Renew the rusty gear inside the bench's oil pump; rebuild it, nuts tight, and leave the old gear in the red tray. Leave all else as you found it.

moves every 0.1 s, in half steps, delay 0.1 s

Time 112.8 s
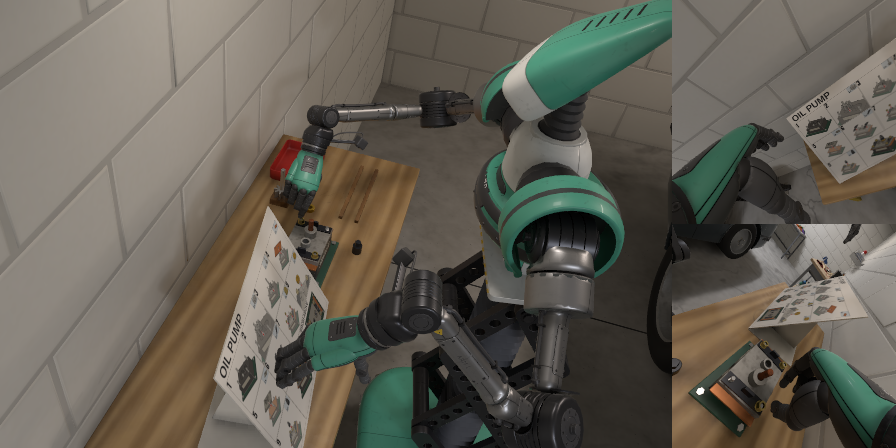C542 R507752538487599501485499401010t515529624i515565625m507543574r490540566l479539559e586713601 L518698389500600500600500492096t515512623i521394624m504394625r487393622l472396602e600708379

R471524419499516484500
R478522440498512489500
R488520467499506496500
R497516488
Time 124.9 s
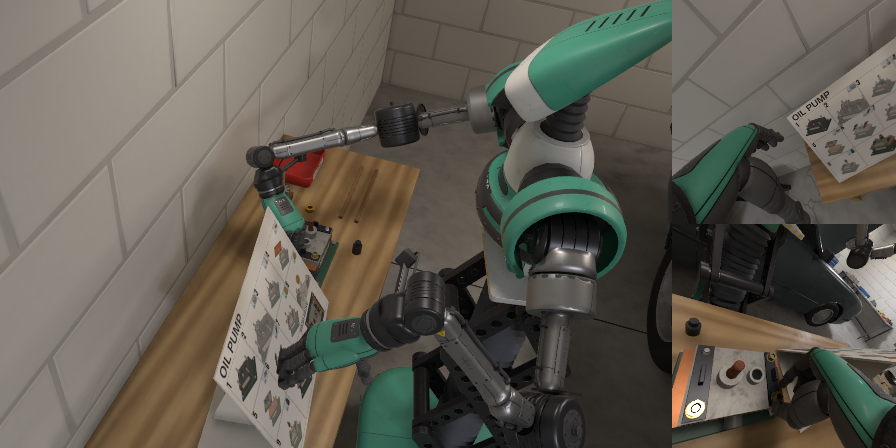C542 R502763519500600501565501424011t514529625i515566626m507544572r490540566l479540558e557703566 L519697389500600500600500492096t515512623i521394624m504394625r487393622l472396602e601708379

R496502501502582499500t501501499i500498500
R499500503501614502500m500499501
R503496505499624503500t500502500
R502498506498622501500e574530588
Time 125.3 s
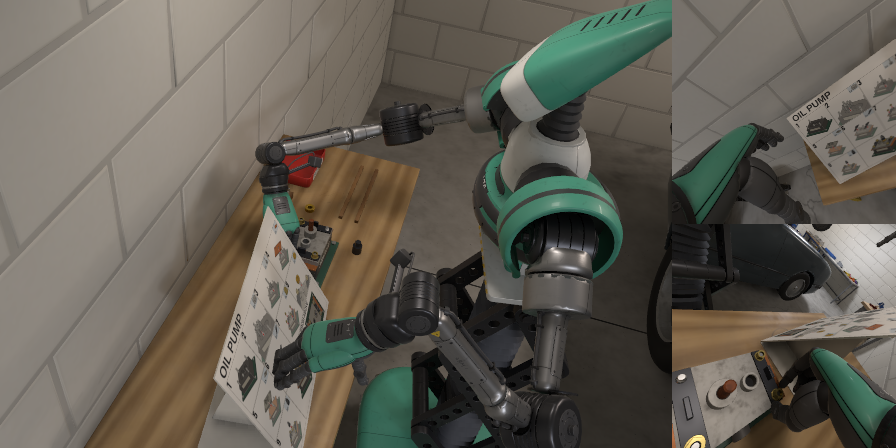C542 R500764520501600502525502403011t515528624i515564626m506544574r490540566l479539559e564710578 L517698389500600500600500492096t515512623i521394624m504394625r487393622l472396602e600708379

R499498503498620501500e568528563
R499500498498616501500e570552523
R499498498497616502500e563564495
R499498503498618501500
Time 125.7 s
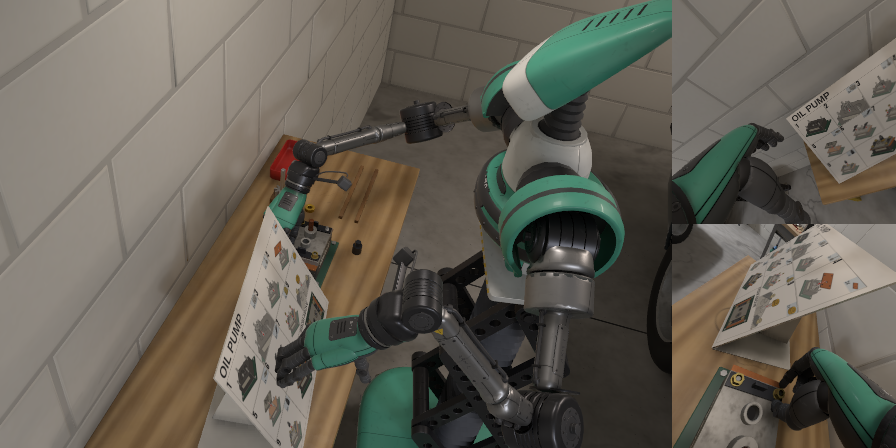C542 R500763520501600502445502417008t515530624i515564626m506543574r490540566l479539559e578717590 L518698389500600500600500492096t515512623i521394624m504394625r487393622l472396602e600708379

R501498504501622502500
R499498503501598502500t500504500i500499500
R500498500499552503500t500502500
Rt502507498i501492498r500500499
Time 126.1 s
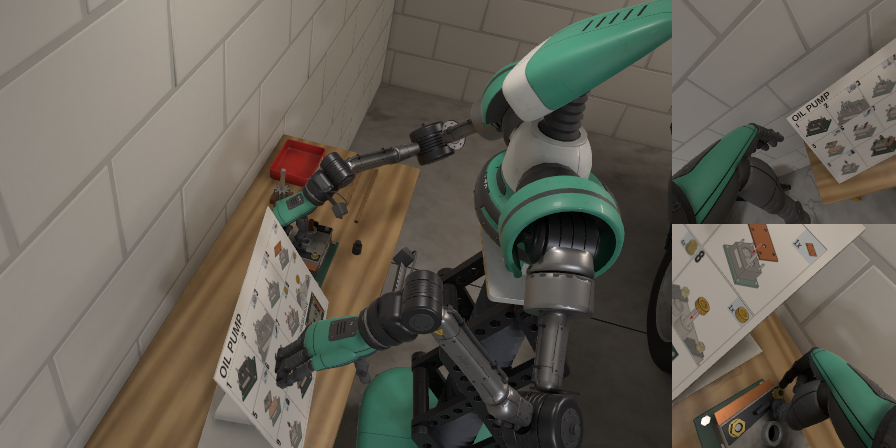C542 R501763521501600500402501480008t513530624i515564626m506543574r490540566l479539559e585727584 L518698389500600500600500492096t515512623i521394624m504394625r487393622l472396602e600708379

Rt504515495i503484495m500500497r500500497l500500497
R499500498503474501500t504521493i503480493l501500497
R499500496502430499500m500500497r500500497
R501500494502396499500t505516495i503485494m500500497r500500497l501501498
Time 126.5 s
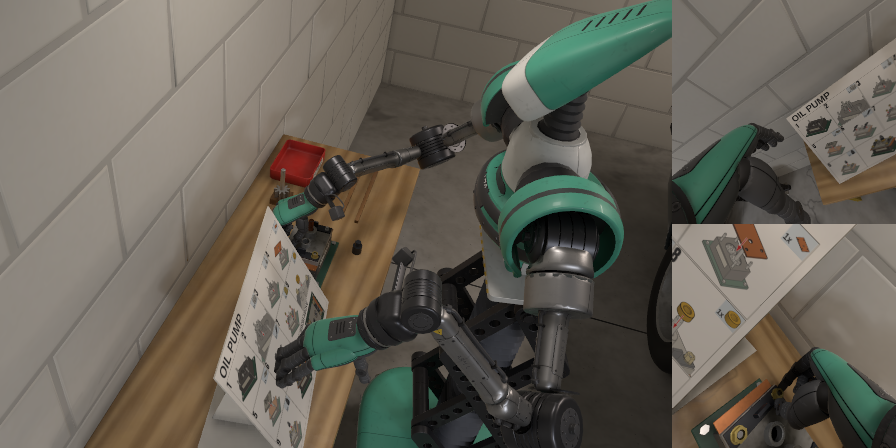C542 R500763521500600501402500481000t512536623i516557624m506543572r490540564l479539557e585728584 L518698389500600500600500492096t515512623i521394624m504394625r487393622l472396602e600708379

R501500494499384498500t504512496i502487495m500500497r500500497l500500498
R505500490499382498500t504510496i503485494m500500497r500500497l500500498
R508500487498382497500m500500497r500500497l500500498
R515500486498380497500t503508498i503485494m500500497l500501498
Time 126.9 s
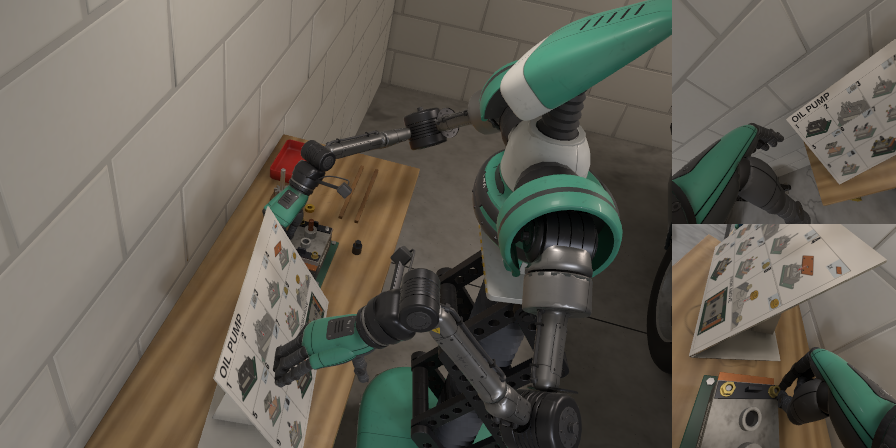C542 R499763522500600502441502419000t514545620i516555624m506543568r490540560l479540555e579719590 L517698389500600499600500492096t515512623i521394624m504394625r487393622l472396602e600708379

R519498485498376497500i503485494m500500497r500501497l500501498
R523498485498374497500t503508497i503485494m500500497l500501498
R529498486499372496500t501491503i499504502m500500503r500500503l500499502
R531498489499390496500t501488502i498512502m500500510r500499509l500498507
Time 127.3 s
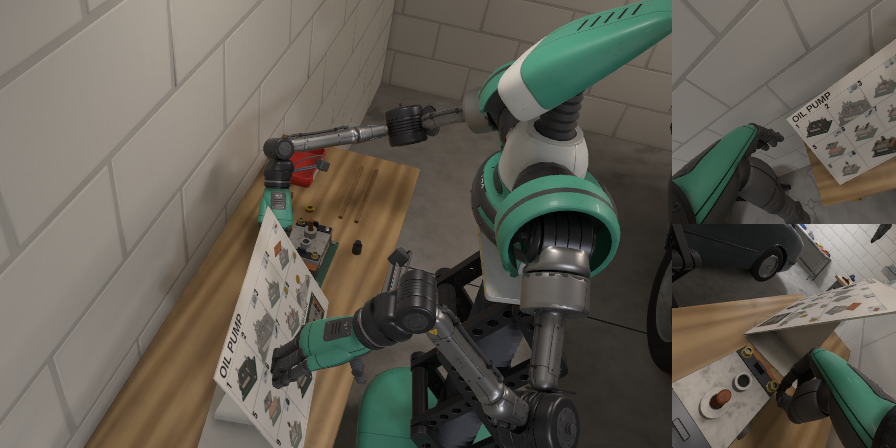C542 R497763521499600501520501402000t514543622i517552623m506544565r490541557l479541552e565711578 L516698389501600500600499492096t515512623i521394624m504394625r487393622l472396602e600708379

R532498494501434494500t501489502i498518503
R517500504502476499500i498517502
R505500504502494499500i499505500
Ri500498500
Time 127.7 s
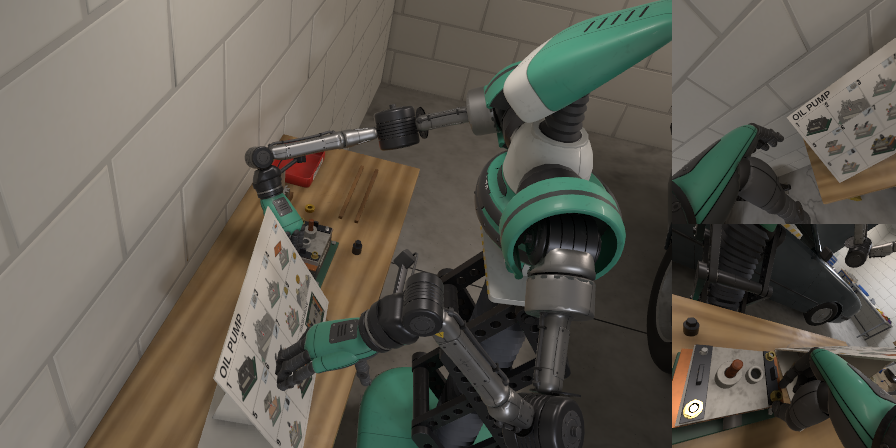C542 R501763519500600501565501424011t514529624i515566626m506544574r490540566l479539559e557705565 L519698388500600500600500492096t515512623i521394624m504394625r487393622l472396602e601708379

Rt501501500
Ri500497500
hold
Ri500498499
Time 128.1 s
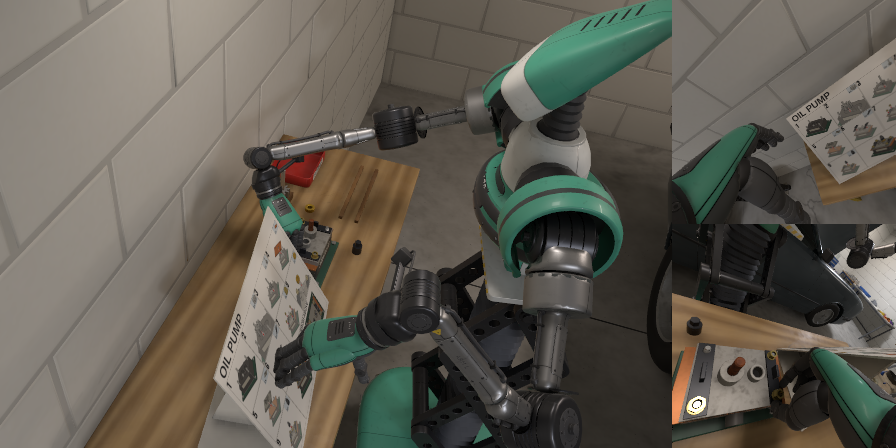C542 R501763520501600501565500424010t515529624i515565626m506544575r490540566l479539559e557705565 L517698389500600500600500492096t515512623i521394624m504394625r487393622l472396602e600708379

hold
R499500503500502500500t500501500
R497500502498538501500i500501500
R498500504498586501500
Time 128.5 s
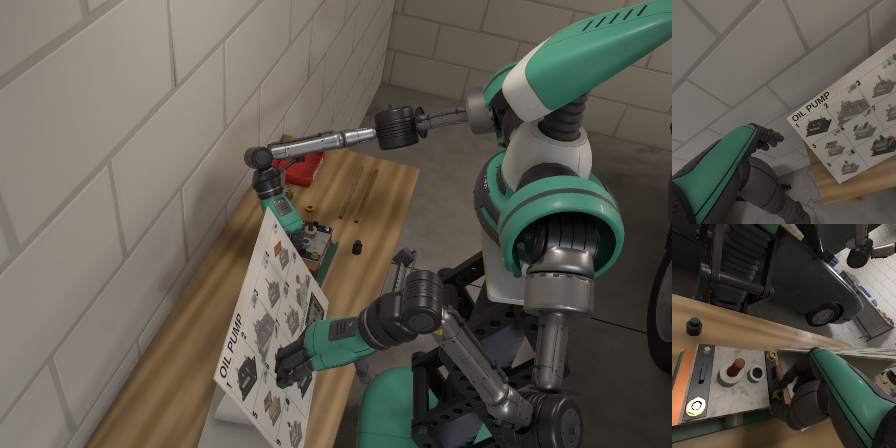C542 R501763520501600501565501424009t515529625i515563625m506544575r490540566l479539559e557705565 L518698389500600500600500492096t515512623i521394624m504394625r487393622l472396602e600708379

R499500506500616500500
R500498507500624500500
R501500504498622501500
R500500500498620501500
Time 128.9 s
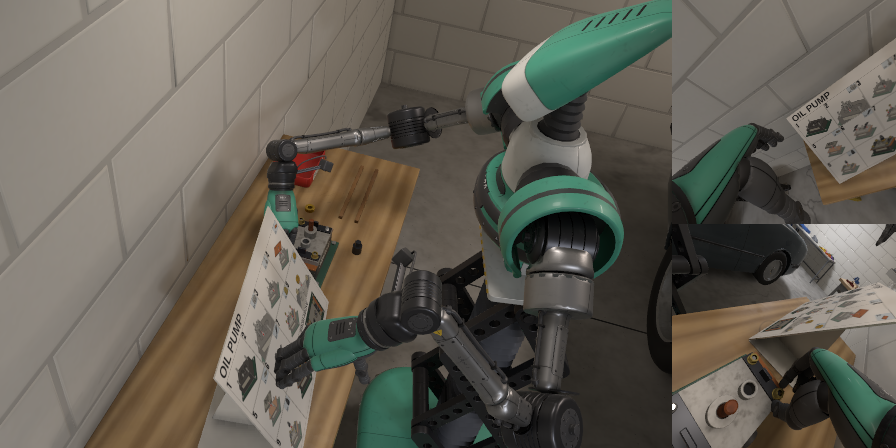C542 R500763520501600502501502400009t515530625i515564625m506544575r490540566l479539559e569714582 L518698389500600500600500492096t515512623i521394624m504394625r487393622l472396602e600708379

R501500497498618501500e565542527
R502498499498618501500
R501498502499620503500
R501498502499622503500e528550451
